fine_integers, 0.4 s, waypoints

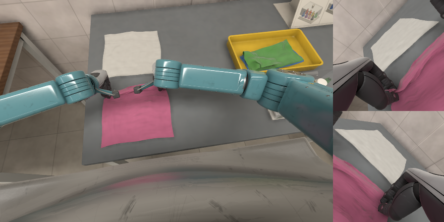R 470 -34 15, -1 0 -100, 100 0 -1, 0, tips 15 29 124, 20 42 123, 4 44 124. L 467 164 14, 0 0 -100, -100 1 0, 0, tips 15 -29 124, 20 -43 123, 5 -41 122. Base. Head -9 66. Camera 118 -9 544, 41 -6 -91, -15 -99 0
46951,-3402,1506,-22196,-22158,54,0,1532,2893,12364,1997,4233,12269,395,4426,12423,46658,16367,1412,-22029,22357,51,0,1497,-2884,12372,2032,-4329,12307,504,-4123,12226,0,0,0,-1497,11493

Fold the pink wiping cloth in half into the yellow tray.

47105,-3478,2410,-22320,-22157,50,55,1604,3506,12223,2010,4123,12211,410,4409,12369,46789,16468,1218,-22027,22316,41,0,1791,-5513,11394,1881,-2908,11529,499,-3738,11959,-5,2,0,-1507,11489
